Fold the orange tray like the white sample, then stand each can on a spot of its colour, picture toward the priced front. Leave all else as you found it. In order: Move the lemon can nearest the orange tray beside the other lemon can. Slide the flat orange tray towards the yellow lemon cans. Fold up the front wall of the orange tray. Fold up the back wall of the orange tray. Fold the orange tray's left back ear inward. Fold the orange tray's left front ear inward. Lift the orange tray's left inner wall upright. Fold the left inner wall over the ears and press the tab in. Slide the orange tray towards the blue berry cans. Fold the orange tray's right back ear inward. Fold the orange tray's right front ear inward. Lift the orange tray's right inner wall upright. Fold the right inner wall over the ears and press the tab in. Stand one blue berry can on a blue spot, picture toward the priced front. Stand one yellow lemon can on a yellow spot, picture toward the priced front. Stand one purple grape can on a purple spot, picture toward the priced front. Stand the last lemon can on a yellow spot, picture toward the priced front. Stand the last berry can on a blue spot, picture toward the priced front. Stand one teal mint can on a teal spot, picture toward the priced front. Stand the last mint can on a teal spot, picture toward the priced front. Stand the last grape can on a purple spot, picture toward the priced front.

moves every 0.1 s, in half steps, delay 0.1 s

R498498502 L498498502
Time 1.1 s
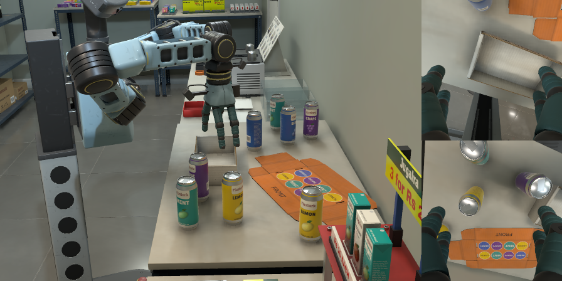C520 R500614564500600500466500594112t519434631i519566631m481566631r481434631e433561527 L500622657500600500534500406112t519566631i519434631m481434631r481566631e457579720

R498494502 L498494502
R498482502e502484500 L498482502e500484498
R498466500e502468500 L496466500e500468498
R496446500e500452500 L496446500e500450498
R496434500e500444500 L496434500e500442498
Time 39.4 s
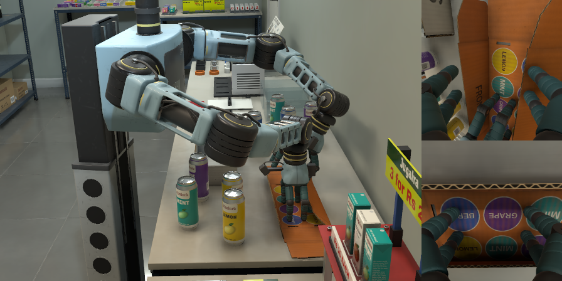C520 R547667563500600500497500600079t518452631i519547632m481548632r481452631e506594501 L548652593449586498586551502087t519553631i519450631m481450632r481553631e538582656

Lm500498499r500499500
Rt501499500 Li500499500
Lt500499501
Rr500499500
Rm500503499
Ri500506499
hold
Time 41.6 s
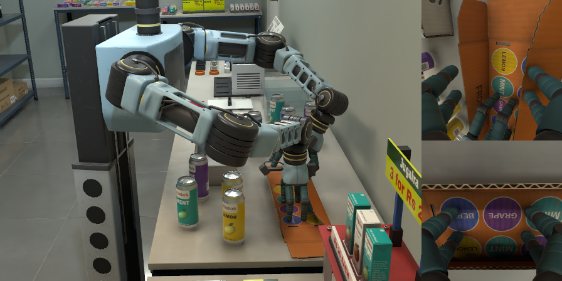C520 R547667563500600500497500600081t519451631i519548631m481548631r481452631e506594502 L548651593452588498588548502078t519549631i519454632m481454632r481549631e538581657

L531438543491436491500t500482499i500526496m500526496r500471496
Ri500506500 L535468559485410509500t500513500i500481500m500482500r500517499
L537484565480402518500t500520501r500527502
Rt500501500 L528492550485424515500
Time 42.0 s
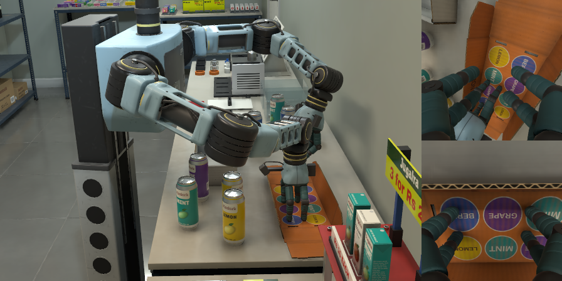C520 R547667563500600500497500600081t519452631i519549631m481548631r481452631e506594502 L553642599461590481586543528052t519537631i519470631m481470631r481531631e537573671

Ri500505500r500501500
Rt500501500r500501500 Li500496500m500495500
R496520498498502500500 L502502502
hold
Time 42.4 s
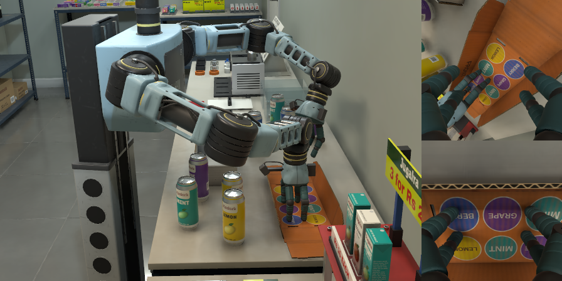C520 R547667563500600500497500600081t519451631i519549631m481548631r481452631e506594501 L556641604463587466573549547079t519548631i519452631m481453631r481547631e533574682

hold
hold
R500500500500500500500 L500500500
Rt499501501
hold
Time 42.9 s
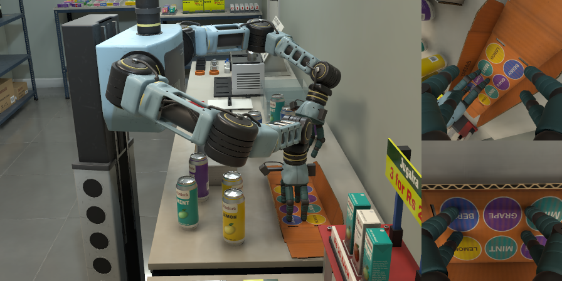C520 R547667563500600500497500600081t519452631i519549631m481548631r481452631e506594501 L556641604463586466573550547080t519548631i519452631m481452631r481547631e532575683

Ri500498500
Rt500502500i500496500
Rm500498500
R496508500i500497500 L501500506498488502500
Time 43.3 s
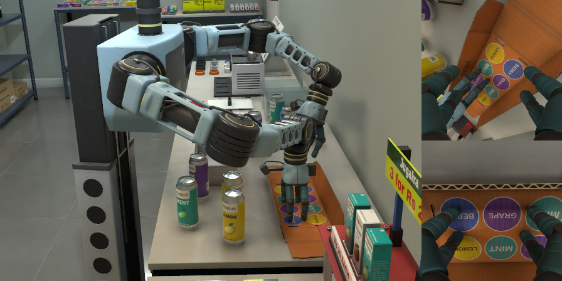C520 R548667563500600500497500600083t518452631i519551631m481546632r481452631e506594501 L556641604463586466573550547080t519548631i519452631m481452631r481547631e532574683

R494516500m500499500 L505498514496474506500
R494520500 L510498523491460507500
Rm500500499 L512498529489452509500
Rm500501500 L519498538487438513500
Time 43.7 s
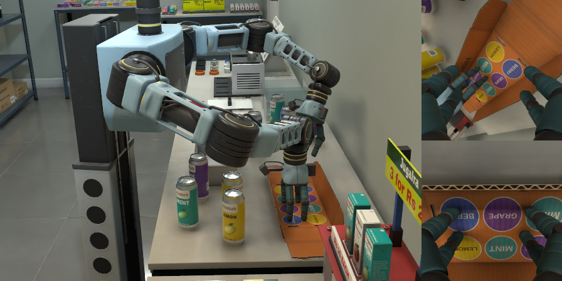C520 R548667563501600500497500600080t518452631i519549631m481546631r481452631e506594501 L557640605465585461567552553080t519548631i519452631m481452631r481547631e531575686

Rr500500501 L526498548485420515500
Rm500502500 L529498557480406518500
L529500561478398518500
Rm500503500 L526522550480408518500
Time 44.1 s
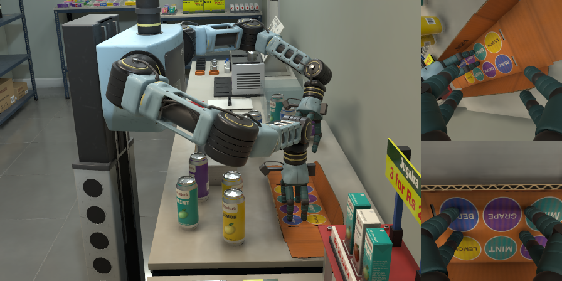C520 R548667563501600500497500600080t518452631i519548631m481546631r481452631e506594501 L561640612478579443539560569080t519548631i519452631m481452631r481547631e523576697

Rt501501501i500499500 L523550532485426515500
L518574501491452509500
Rm500503500 L510584473
Rt501502501r500501500 L504576450
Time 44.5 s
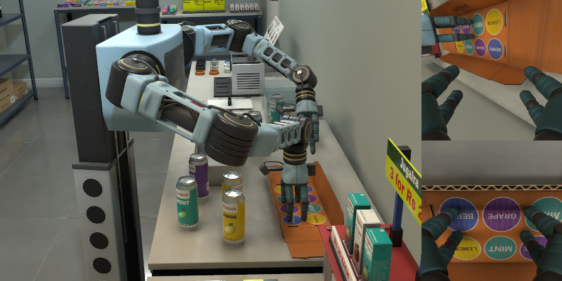C520 R548667563501600500497500600080t518451631i519548631m481547631r481451631e506594502 L565646618499572431502569572080t519548631i519452631m481452631r481547631e515579705

L499560438500496500500
L491538445e531512466
Ri500499501m500503501 L477520460e518502481
Rm500504501 L464508477e502490500
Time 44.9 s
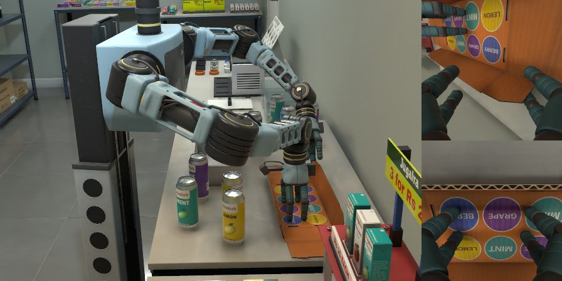C520 R548667563500600500497500600080t519452631i519548631m481547631r481452631e506594502 L566656610502572431498569572080t519548631i519452631m481452631r481548631e520583700

L453500484
L449498482498500500500
Rm500504500 L448498476496500500500
R494520498500502500500 L454498468494500500500
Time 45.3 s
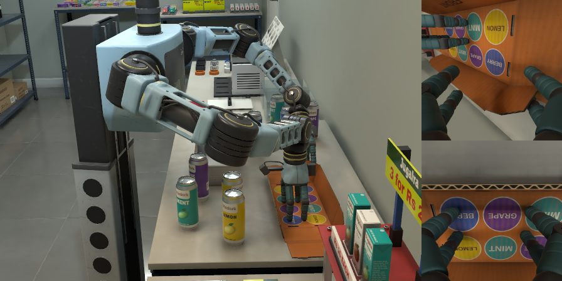C520 R548667563501600500497500600080t519452631i519548631m481547631r481452631e506594501 L560657607502572431498569572080t519548631i519452631m481452631r481548631e520581700

L461496461492500501500
Rt501501500 L472496453490500501500
L482496450488502501500
Rm500505500 L496500450486502499500
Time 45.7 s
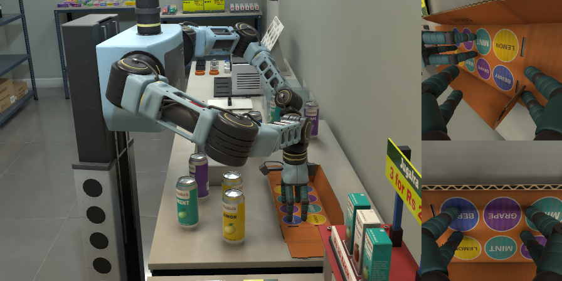C520 R548667563501600500497500600080t518452631i519549631m481547631r481452631e506594501 L554656602503569428498572569080t519548631i519452631m481452631r481549631e520581700

L508502451486500499500r500499500
L520504457488500499500
Ri500498501 L525506464
L526506472494500500500
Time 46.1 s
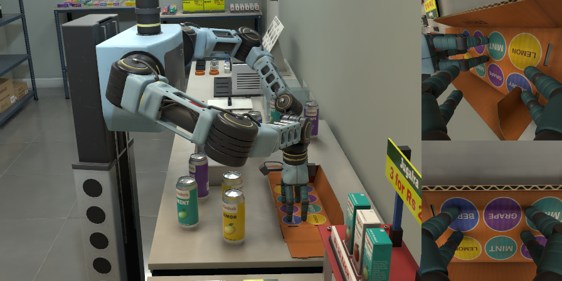C520 R548667563501600500497500600080t519452631i519549631m481548631r481452631e506594501 L554656594502564423499577564080t519548631i519452631m481452631r481549631e522585696

Rm500505499 L526504478494500500500r500498500
Ri500497500 L521502486
Rm500502499
Rm500498500
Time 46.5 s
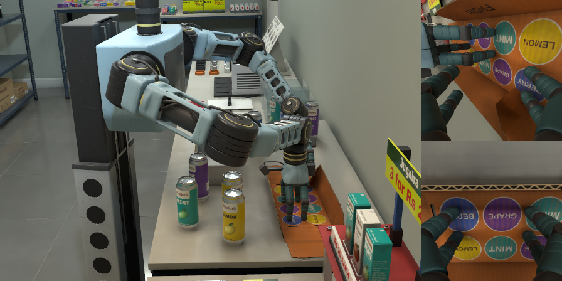C520 R548667563501600500497500600080t519452631i519548631m481551631r481452631e506594501 L558657591502562421498579562080t519548631i519452631m481452631r481548631e524588693

Rt500502501m500496501
hold
Rm500497500
Ri500498501
Rm500496500
hold
Ri500498502m500496501
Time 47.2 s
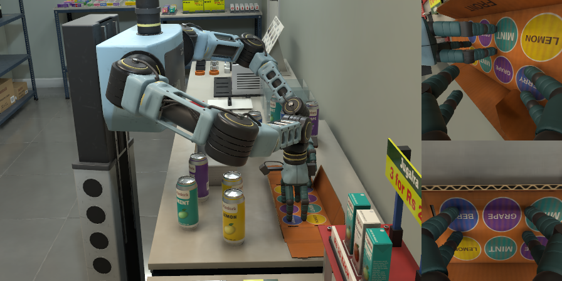C520 R548667563500600500497500600080t519451631i519548631m481549631r481452631e506594502 L559657590502561421499579561080t519548631i519452631m481452631r481548631e524589693

hold
hold
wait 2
Rt500503500 L498502496
hold
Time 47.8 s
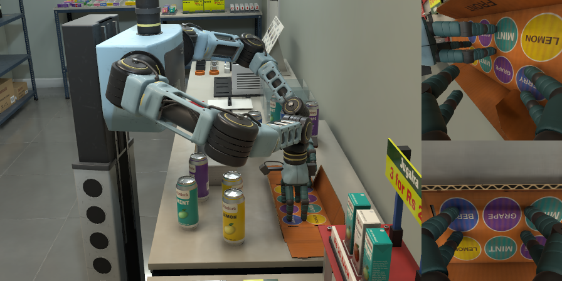C520 R548667563500600500498500600080t519452631i519548631m481548631r481452631e506594502 L559657590502561421499579561080t519548631i519452631m481452631r481548631e524589693

hold
hold
hold
L479496512504500500500
Ri500497500m500499500 L459492529508500501500r500500501
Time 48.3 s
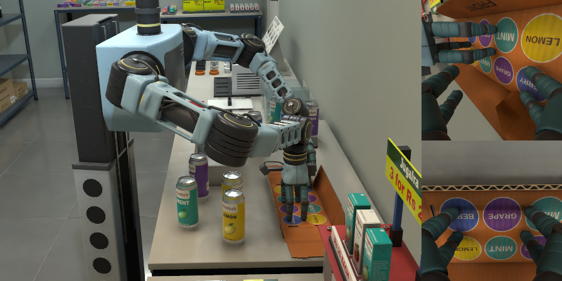C520 R548667563500600500498500600080t519452631i519548631m481547631r481452631e506594501 L558657590502561421499579561080t519548631i519452631m481452631r481548631e524589693

L453492554514500501500
L459496577520500502500
Rt500503501 L462500591520500502500
L456502599518500501500r500500499
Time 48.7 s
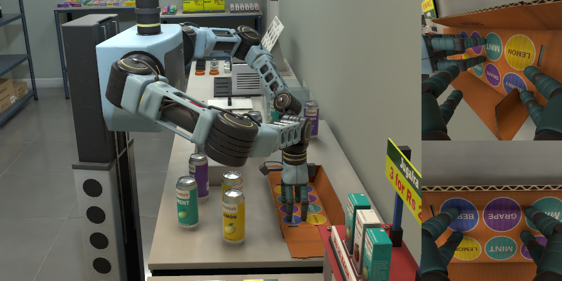C520 R547667563501600500498500600080t519452631i519548631m481547631r481452631e506594501 L552656599502567426498574567080t519548631i519452631m481452631r481548632e522583698

L442502594512500501500
L429502580
Rm500500501 L423502552
Ri500497501m500501500 L428500520
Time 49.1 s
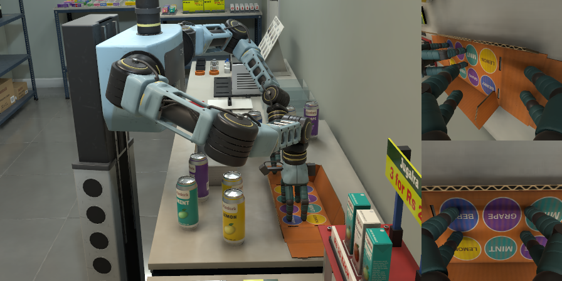C520 R547667563501600500498500600080t518451631i519548631m481547631r481452631e506594501 L544657613503571430498570571080t519548631i519452631m481452631r481547631e512579708

Rr500501500 L448500476
L475500444
L503500442
L526498458
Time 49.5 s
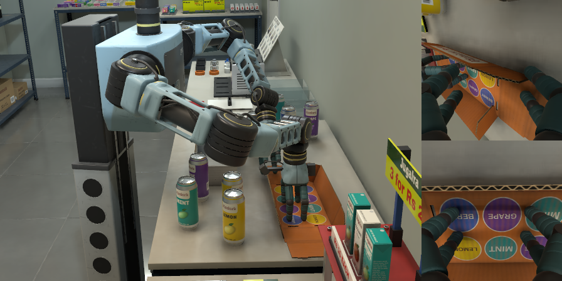C520 R547667563500600500498500600080t518452631i519548631m481547631r481452631e506594501 L536657610502572430498570572080t519548631i519452631m481452631r481548631e508579710

L540498477
Rt501503501 L549498486
L551500484498500500500
Ri500496501 L552498476496500500500
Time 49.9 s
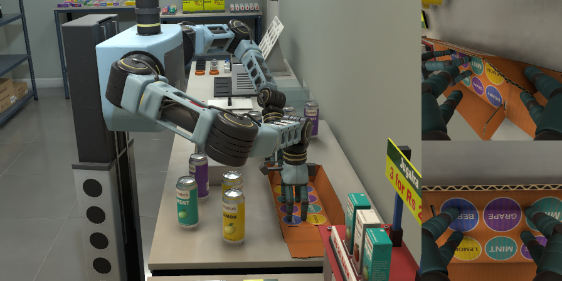C520 R547667563500600500498500600080t518452631i519549631m481548631r481452631e506594502 L542657606502572430498570572080t519548631i519452631m481452631r481548631e514579706

L545498468494500500500
Rm500501501 L537498461490500499500
L526498456488500499500
Rm500502501 L514498451488500499500
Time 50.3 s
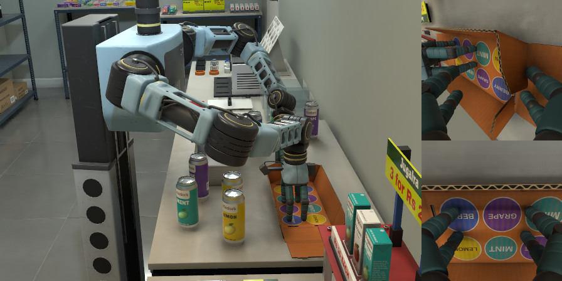C520 R548667563500600500497500600080t519452631i519548631m481547631r481452631e506594502 L549657602501569428498572569080t519549631i519452631m481452631r481548631e518581702

L500500450488500497500
Rm500502500 L490502451488500497500
L480504456490500499500
L475506464492500499500t500498500
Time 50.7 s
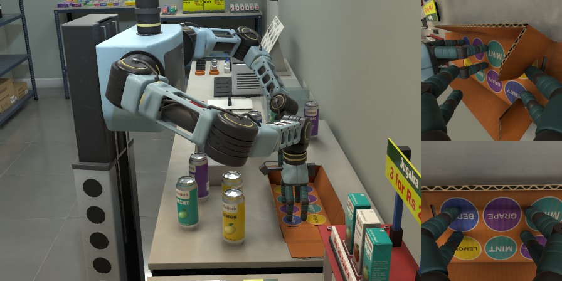C520 R548667563501600500497500600080t519452631i519548631m481547631r481452631e506594501 L549657594502565424498576565081t519549631i519452631m481452631r481548631e521584698

L472506472494500500500
Rm500503500 L474504480494500500500
L481502486
hold
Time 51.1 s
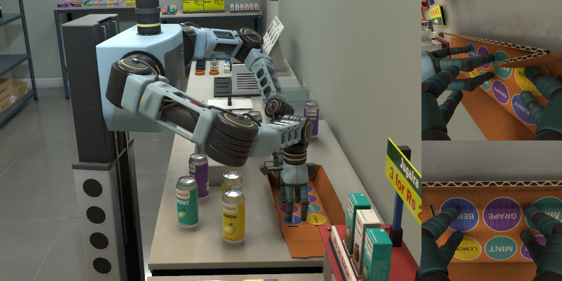C520 R548667563500600500497500600080t519452631i519548631m481547631r481452631e506594501 L545657590502562422499578562080t519548631i519452631m481452631r481548631e523585696

hold
hold
Ri500495501
hold
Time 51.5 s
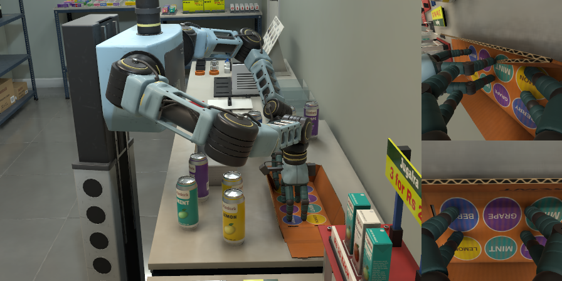C520 R548667563500600500497500600080t519452631i519548631m481547631r481452631e506594501 L544657590502561421499579561080t519548631i519452631m481452631r481548631e523585696

Rt500504500
L500498504502500500500
Rm500504499 L507492535510500501500
Rm500504500r500499501 L508484569518500501500
Ri500495500m500503500r500499500 L489478585522498502500
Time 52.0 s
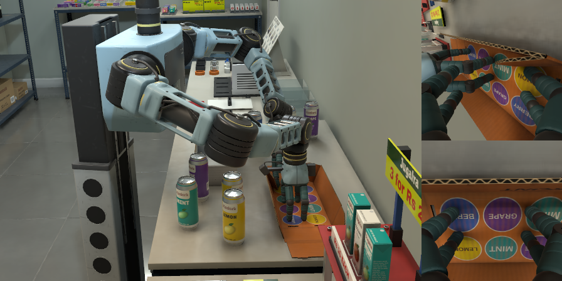C520 R547667563500600500498500600080t519452631i519549631m481549631r481452631e506594501 L545657592502563423499577563079t519547631i519452631m481452631r481548631e523584696

Rm500499500 L455476579520500502500t500501500
Rt500503501m500497500 L420474549514500501500e448472550
Ri500495501 L392474519e446494546
Rm500496500 L385476488500500500500e453520534
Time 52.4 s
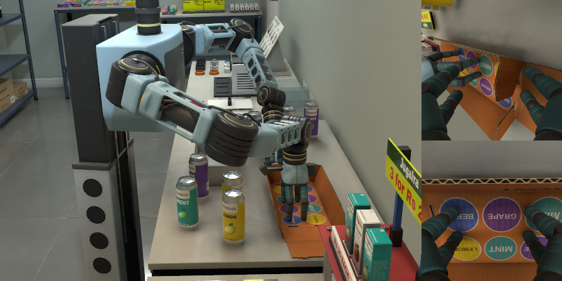C520 R547667563500600500498500600080t519451631i519548630m481551631r481452631e506594502 L538653604502570429498571570080t519548631i519452631m481452631r481548631e516578705

L397478465494500500500e468538517
Rr500500501 L446482447488500499500e494544498
Rm500496501 L495488443486500499500e515538483
Ri500495502 L517496487496500500500
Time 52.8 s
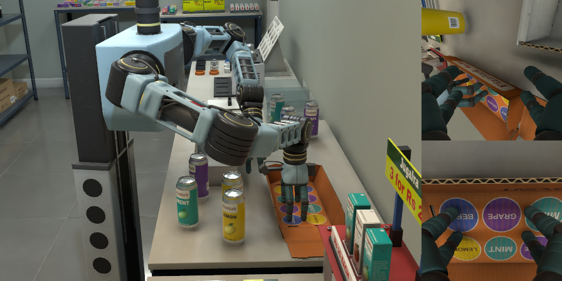C520 R547667563500600500498500600080t518451631i519548631m481549631r481452631e506594502 L525650599502568427498573568080t519548631i519452631m481452631r481548631e510582709

Rt501504502 L515500537508500501500
L506502553514500501500
Rt501504501i500495501
L499500516
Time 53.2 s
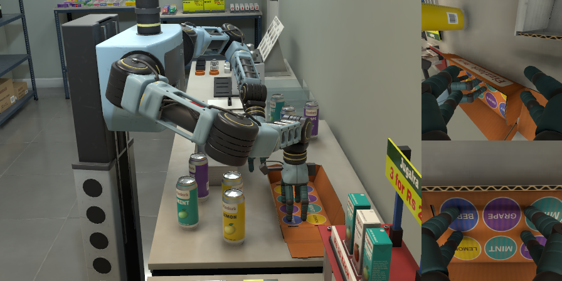C520 R547667563500600500498500600080t519452632i519548631m481548631r481452632e506594502 L527650603502570429498571570080t519548631i519452631m481452631r481548631e508583710

Ri500496501
Rr500501499
hold
Rt501504500 L504502502t500495499i500505498m500505498r500494497
R494522498 L522510528508500499500t500488489i500513487m500513487r500485486
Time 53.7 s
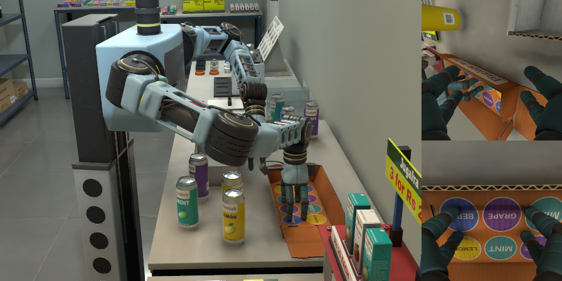C520 R548667563500600500497500600080t519452632i519548631m481548631r481452631e506594502 L527650604502571430498570571080t519548631i519452631m481452631r481548631e507582711

R494524498m500498500 L545520558516500499500t500485485i500515485m500515485r500482483
R494526498 L563526584524500500500t500486484i500515484m500515484r500486485
L572530596528500502500t500490488i500511488m500511488r500491489
Rt500505501r500499501 L574530600530500502500t500492492i500509491m500509491r500492493
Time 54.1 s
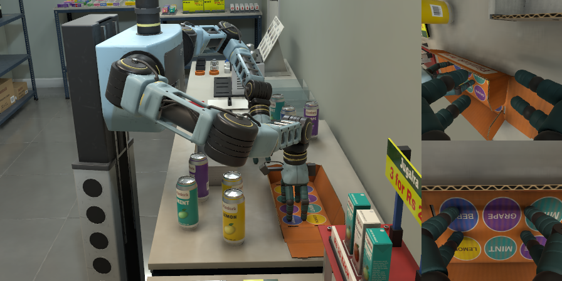C520 R548667563500600500497500600080t519452631i519548631m481548631r481452631e506594502 L532652611502575434498566575048t519532617i519468618m481467618r481530616e505581712

Rm500499500 L574530602530500502500t500492496i500508495m500508495r500492496
L576530601530500501500i500508498m500508498r500492498
R494528496 L572534596528500500500t500496498i500505497m500505497r500495497e508490497
Ri500497501 L554556573522500500500t500497500i500504500m500504500r500497500
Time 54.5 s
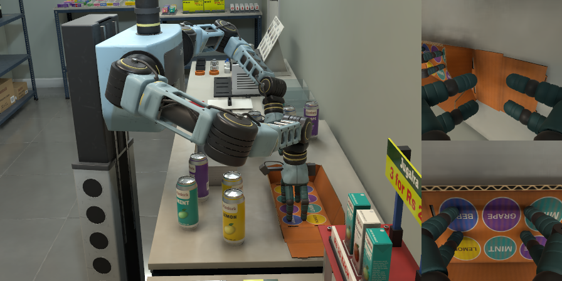C520 R548667563500600500497500600080t519451631i519548631m481547631r481452631e506594502 L544657627501584446498554584027t519521609i519478610m481478609r481521609e503580713

L530574545t500496498i500505497m500505497r500495497
L513570517t500498501i500501501m500501501r500499501
Rt500506501m500500501 L504550502t500497499i500504498m500504498r500496498
L500528496t500501501i500499501m500499501r500502501
